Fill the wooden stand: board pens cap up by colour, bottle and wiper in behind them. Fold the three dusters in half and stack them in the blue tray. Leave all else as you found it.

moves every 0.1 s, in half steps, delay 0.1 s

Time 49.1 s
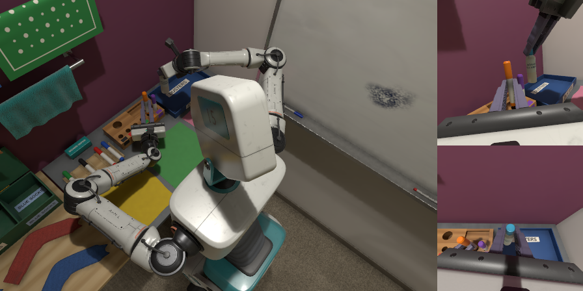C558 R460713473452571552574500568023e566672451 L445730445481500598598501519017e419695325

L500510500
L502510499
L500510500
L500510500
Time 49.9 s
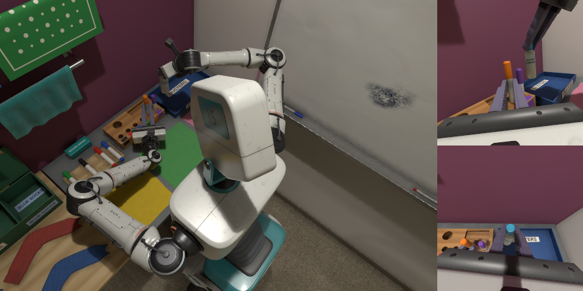C558 R460713473452571552574500568023e566672451 L445735445481501598598500519017e419699325

L500510500
L500512500
L500512500
L500512500
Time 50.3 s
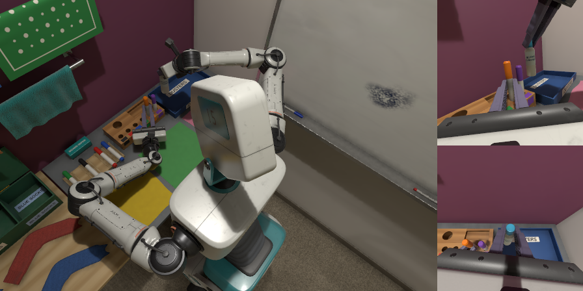C558 R460713473452571552574500568023e566672451 L445738445481501598598500519017e419701326

L500510500
L500510500
L500510500
L500512500
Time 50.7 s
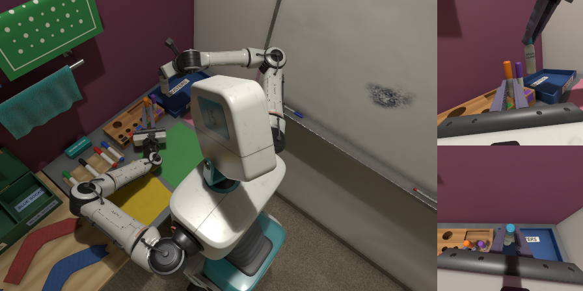C558 R460713473452571552574500568023e566672451 L445740445481501598598500519017e420702326

L500510500
L499506498
L499502498
L500502500
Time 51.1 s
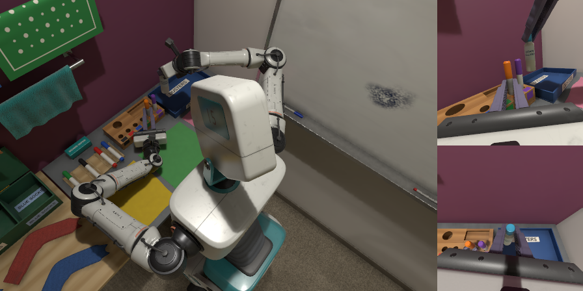C558 R460713473452571552574500568023e566672451 L445742445481500598598500519017e420704326

hold
hold
L500502500500500500510
L500502500500500500509
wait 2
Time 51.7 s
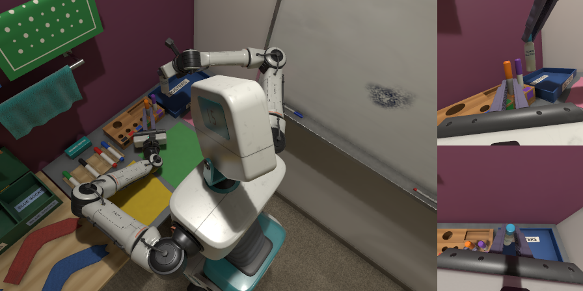C558 R460713473452571552574500568023e566672451 L445742445481500598598500519020e420704326

hold
hold
L501498494
L504496481
L506490467
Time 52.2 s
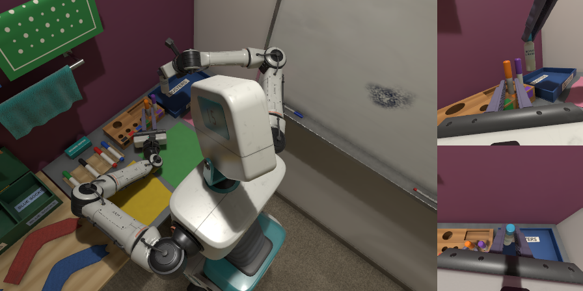C558 R460713473452571552574500568023e566672451 L445743444481500598598500519026e420704326

L509474463e485474481
L508456468
L508440480
L508432490502502499500
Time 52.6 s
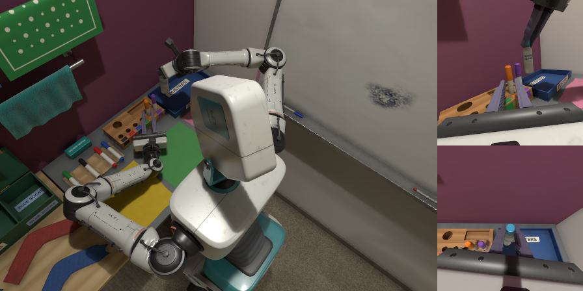C558 R460713473452571552574500568023e566672451 L447738438481500598598500519026e417699321

L507438496
L505452497
L503464498
L501476497e503478501
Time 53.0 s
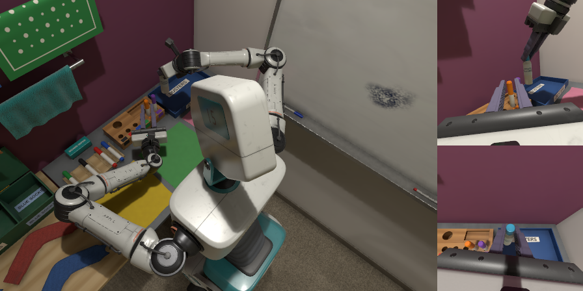C558 R460713473452571552574500568023e566672451 L448725435482500598598500518026e415691319

Le501484502
hold
L500500500
hold
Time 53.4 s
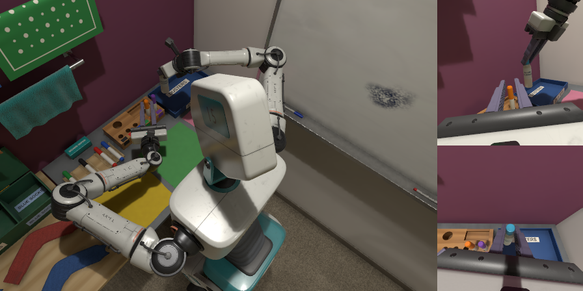C558 R460712473452571552574500568023e566671451 L448720435482500598598500518026e415688318

hold
L503498501
L505494504501504497500
L509490506501510494500
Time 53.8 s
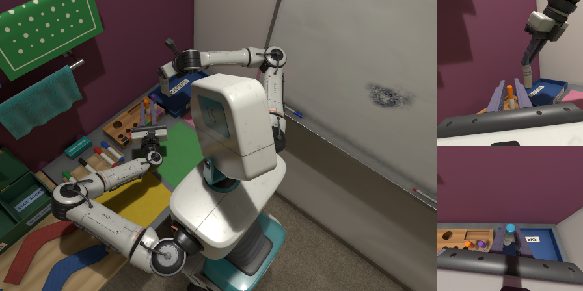C558 R460713473452571552574500568023e566671451 L449721435482500598598499518026e415688319

L513488505502514492500
L518486505502518489500e495490486
L522486504501522487500e493486483
L524486503498526487500e492482477
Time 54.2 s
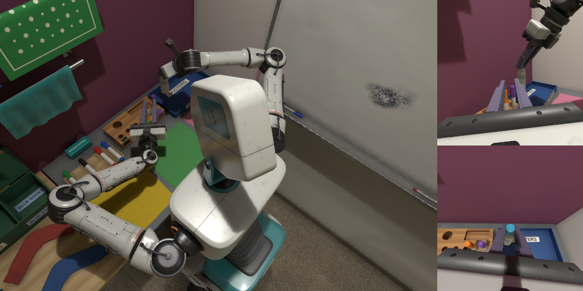C558 R460713473452571552574500568023e566672451 L452718436494500600600492506026e414687316

L525486498494528487500e492480474
L526494492489528488500e490482471
L523496487487528487500e489480466
L517506479479528487500e491482465
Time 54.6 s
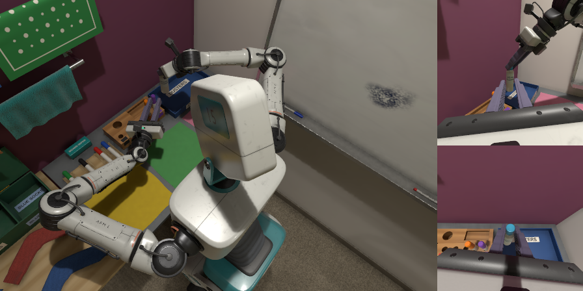C558 R460712473452571552574500568023e566672451 L457716436512504599598483488026e412683311

L510518472473526489500e491480462
L500526464467522491500e492476460
L484536455462516494500e492480457
L470542448456510496500e495482460
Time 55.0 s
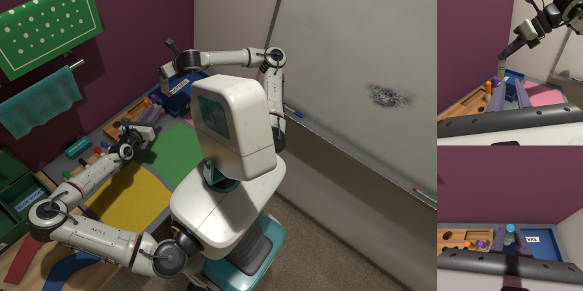C558 R460713473452571552574500568023e566672451 L459719430532521592592471475026e410678303

L455546441453504498500e496480459
L435550433450494500500e498482458
L421550426449486503500e499482455
L407544420448478506500e501482458
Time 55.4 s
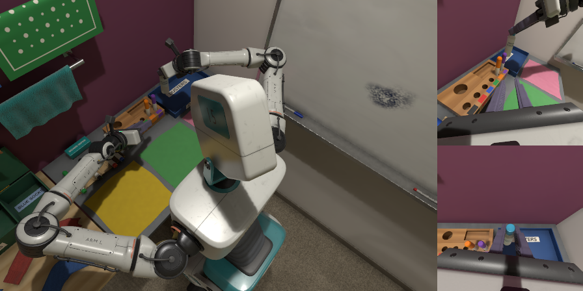C558 R460713473452571552574500568023e566672451 L449729417535550579591462485026e409674293

L398538414450472508500e501484463
L391530410452466508500e503486464
L388520407456460510500e504486466
L392512404459458511500e505488468
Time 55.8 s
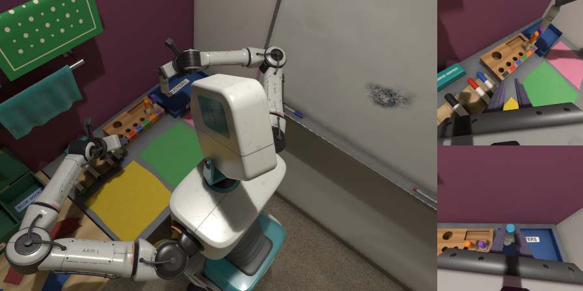C558 R460713473452571552574500568023e566671451 L423738395514580558592468523026e409671283

L398504407465458512500e505490472
L408496410469458511500e505492475
L418490415473460511500e504492478
L431488423478464510500e505490482
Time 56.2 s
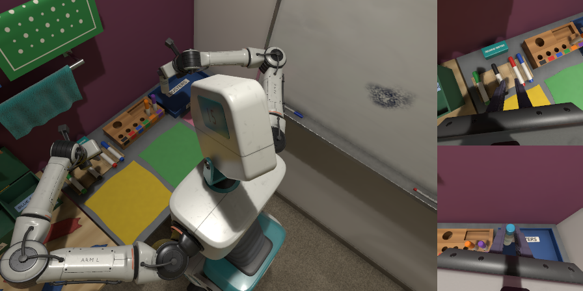C558 R460713473452571552574500568023e566672451 L401738375491592537581485557026e410670276

L443488434482468510500e504494485
L457490447487474509500e502498489
L469492461490480507500e502498492
L482494476493488504500
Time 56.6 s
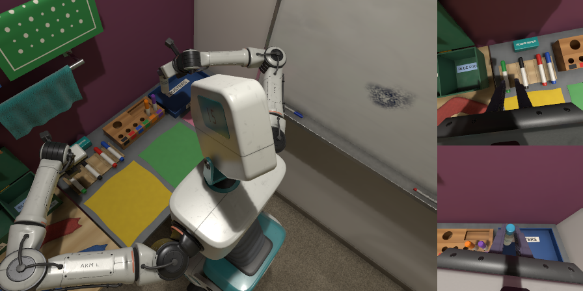C558 R460713473452571552574500568023e566672451 L389735361478595522566498575026e411669272

L493498490
hold
L500500500
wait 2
L501506502499500498500
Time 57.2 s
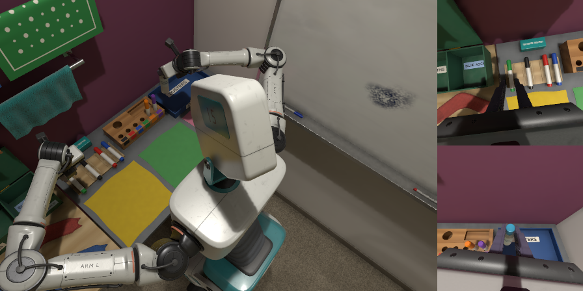C558 R460713473452571552574500568023e566672451 L388735359476595520563500578026e411668271

L498514504497500495500
L493526504494500492500
L492538506490500490500
L491542508489500488500
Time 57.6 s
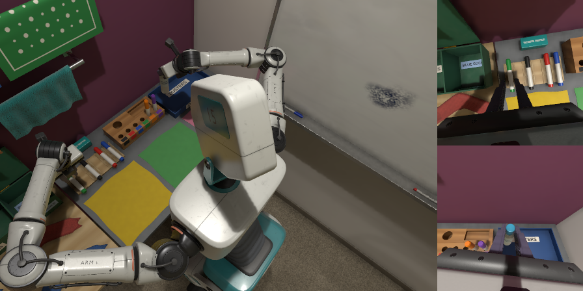C558 R460713473452571552574500568023e566672451 L387739360480597516563500578026e410669274

L491542508491500487500
L491542508491500487500
L490542507489500488500
L490536507490500490500
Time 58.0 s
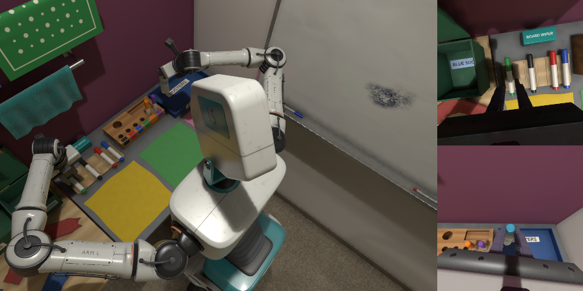C558 R460713473452571552574500568023e566672451 L385749362490599508563500578026e409673282

L492528506492500491500
L494522506494500492500
L496518505494500492500
L497516502496500493500
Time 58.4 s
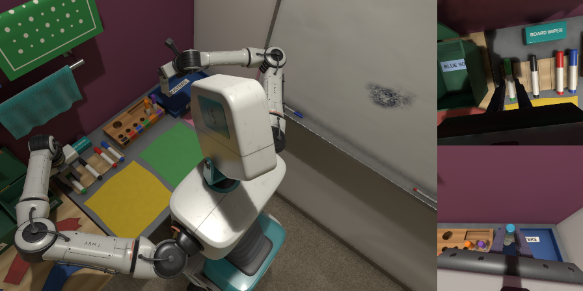C558 R460713473452571552574500568023e566672451 L383755363498600502563500578026e408677290

L497516502
L497514502498500501500
L498512501498500501500
L500508500
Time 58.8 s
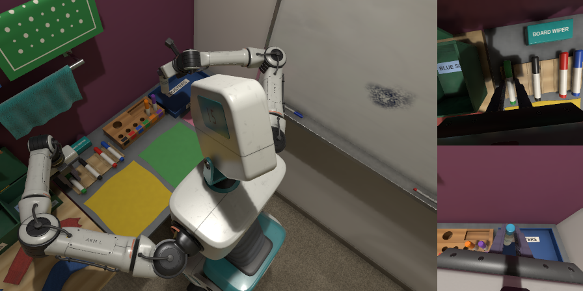C558 R460713473452571552574500568023e566672451 L383758364500600500563500577026e408679294

hold
hold
L500500500500500500474
hold
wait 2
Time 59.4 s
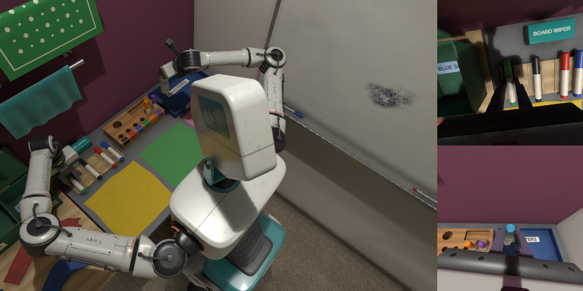C558 R460713473452571552574500568023e566672451 L383759364500600500563500577026e408680294

hold
hold
L500482500501500502500
L502464499502500503500
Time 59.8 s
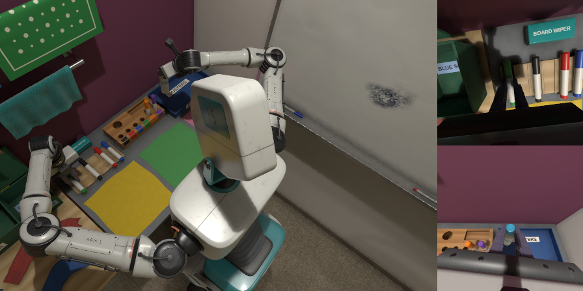C558 R460713473452571552574500568023e566672451 L383758364500600500563500577017e408680294

L508448494508500509500
L516438492513500515500
L518434490515500519500e507460439
L520436491515500519500
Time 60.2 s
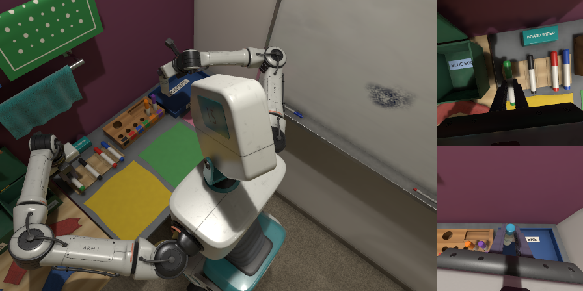C558 R460713473452571552574500568023e566672451 L385746362491599508563500577017e409674286

L522438490517500518500
L520438491518500519500
L517446493514500517500
L515456494510500515500
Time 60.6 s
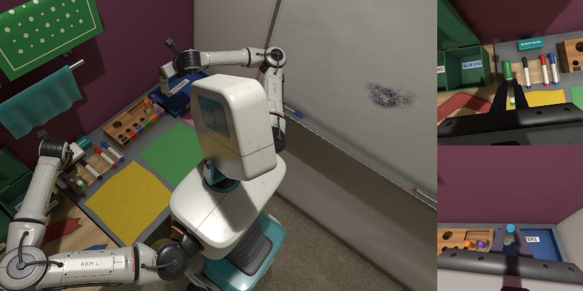C558 R460713473452571552574500568023e566671451 L389732360476595520563499577017e411668273

L511468495507500510500
L507476496507500507500
L503488498
L502496499
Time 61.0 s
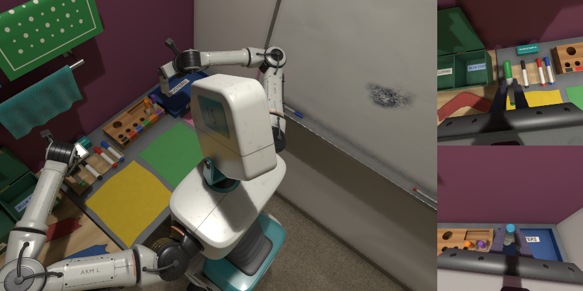C558 R460713473452571552574500568023e566671451 L392726359469591526563500577017e413666267

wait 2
L501500502
L504502507501502502500
L513504515501508502500e502492506
L524506525502516503500e502490511
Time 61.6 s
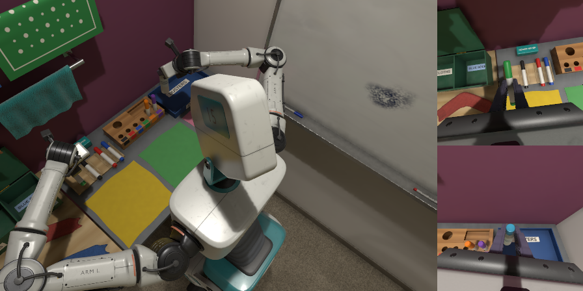C558 R460713473452571552574500568023e566671451 L392726360469591526564500577017e413666267

L534510535503522505500e501492512
L544512543506526506500e500492514
L554510551509532506500e501490516
L564510558510538508500e502488521
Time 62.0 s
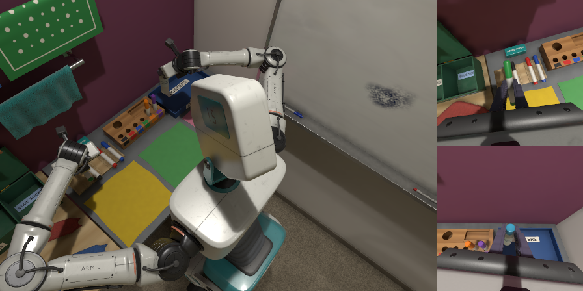C558 R460713473452571552574500568023e566671451 L398728366470590532573500568017e413664270

L573508564512540507500e502484525
L581504566513542505500e505480525
L587498564516544506500e508476526
L590494562518544505500e511472527
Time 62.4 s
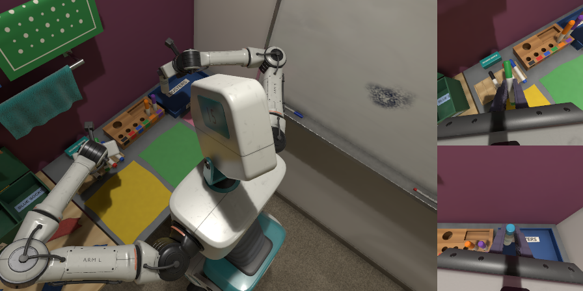C558 R460713473452571552574500568023e566672451 L415730381478584549591500541017e414660276

L590488562519544504500e516466528
L588482559521542503500e522460529
L582476553522538500500e529456531
L573474547521534498500e535448530
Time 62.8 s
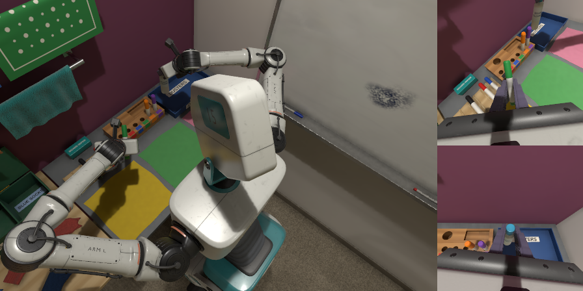C558 R460713473452571552574500568023e566672451 L435728395494576565600500509017e418652283

L563474539518528498500e546442532
L550476531516522499500e558436533
L542480522513516498500e565438536
L530480519511512498500e560450532
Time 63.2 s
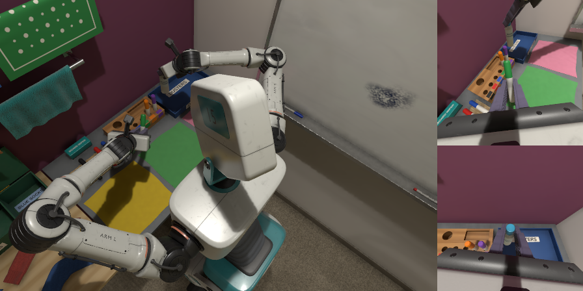C558 R460713473452571552574500568023e566672451 L449722403510566574599500487017e428639290

L523480520511512498500e530478519
L526478524513512498500e496506508
L528474524515510497500e476520500
L527470525517510496500e471524500
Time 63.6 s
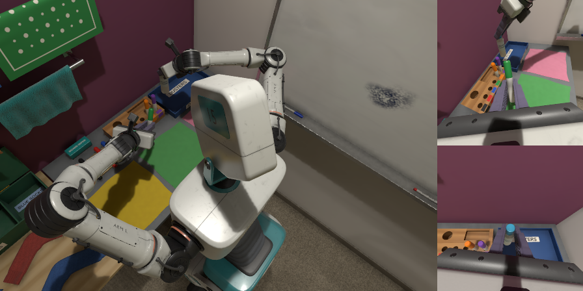C558 R460713473452571552574500568023e566672451 L456718408518559578597500478017e435634295

L525470526518508495500e470528501
L521468527520506494500e468532502
L514466527523502494500e468534502
L505468528524498493500e469538504
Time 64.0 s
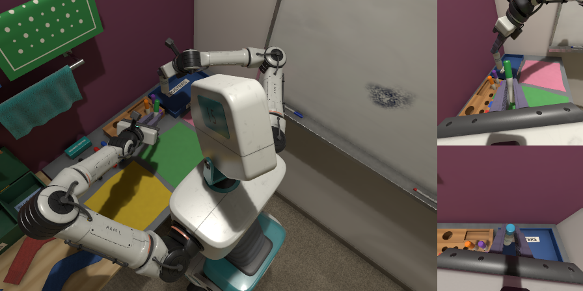C558 R460713473452571552574500568023e566671451 L461711414525547584596499472017e429640295

L495472528525492495500e467544505
L483474528527484494500e463552506
L470482523527476494500e461560510
L461494514525474498500e461564510
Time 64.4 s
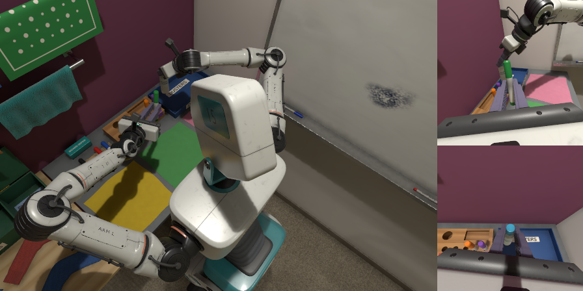C558 R460713473452571552574500568023e566672451 L460705420521529593598500478017e421649296

L460502508522474500500e466566511
L462506501519476499500e472566512
L466510499516476499500e477560513
L466510496513478501500e482556512
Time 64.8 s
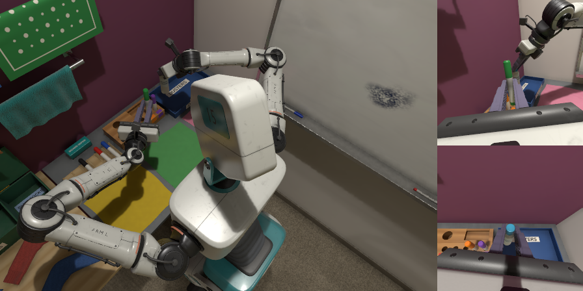C558 R460713473452571552574500568023e566672451 L452704423502513599600500498017e414663299

L472512495510480500500e486548512
L474512494510482500500e491540511
L478512493508486502500e494536509
L481510493506488501500e496530508
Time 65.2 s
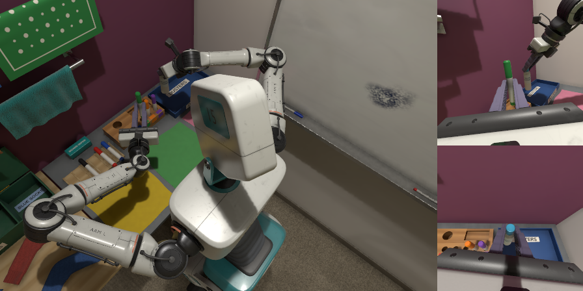C558 R460713473452571552574500568023e566672451 L445707421486504599599500514017e411673301

L486510493506490501500e496524508
L491508494506492501500e497518507
L493504497e499512503
L497502499500498500500e498506501
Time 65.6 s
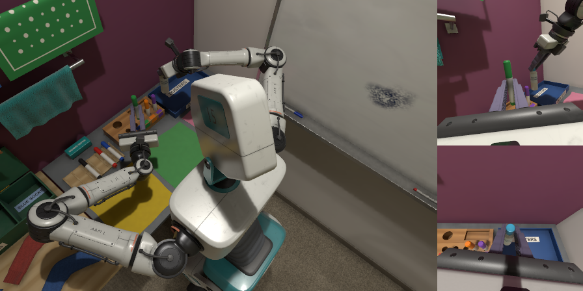C558 R460713473452571552574500568023e566672451 L441709420479500598598500521017e410679303

hold
hold
hold
L499500503
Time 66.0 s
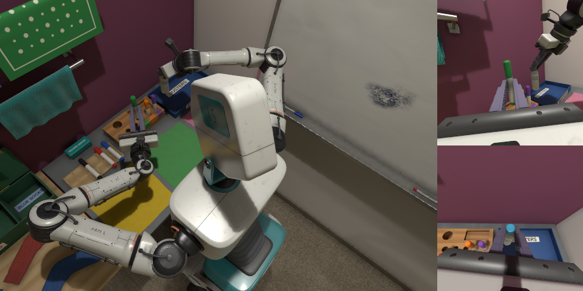C558 R460713473452571552574500568023e566671451 L441709420478500597597500522017e410680303

L498506511
L499518523
L496530537
L493536546
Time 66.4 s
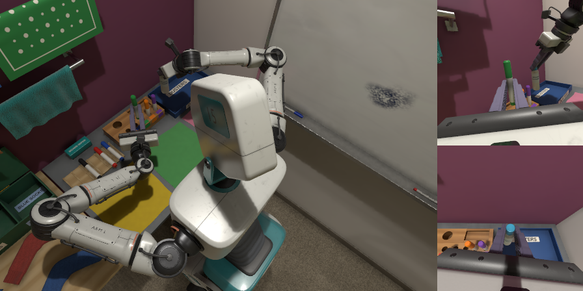C558 R460713473452571552574500568023e566671451 L441710422478500597597500522017e410681305

L493538551
L495540549
L497540538
L495538525
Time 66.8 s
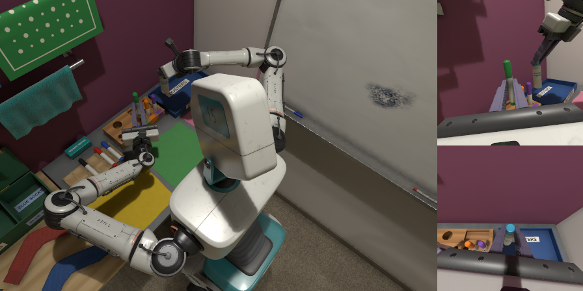C558 R460713473452571552574500568023e566671451 L439720434478500598598500522017e413688314

L498534511
L499532503
L500526500e502508506
L500518500e503504505
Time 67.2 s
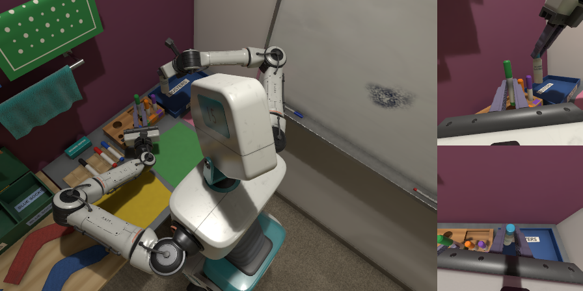C558 R460713473452571552574500568023e566671451 L439727437478500598598500522017e414694317

L501508502
hold
hold
hold
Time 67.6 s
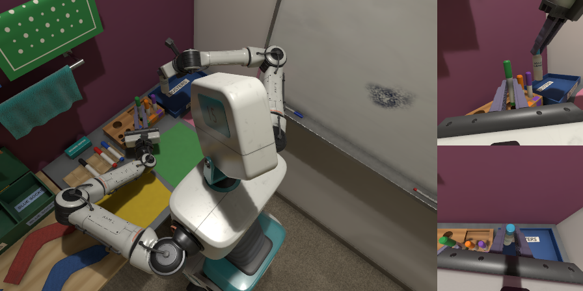C558 R460713473452571552574500568023e566671451 L439730437478500597598500522017e415695318

hold
hold
L499500498
L499502498
L499506498
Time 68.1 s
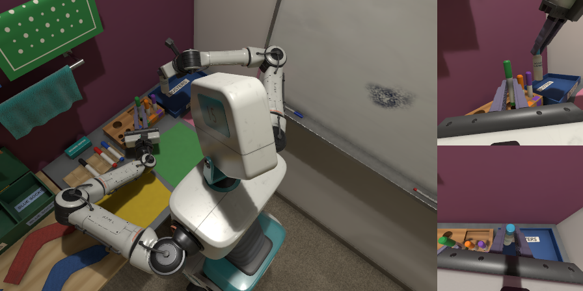C558 R460713473452571552574500568023e566671451 L439730437478500598598500522017e414695318

L498510501499500498500
L498512501
L500512500
L502512499
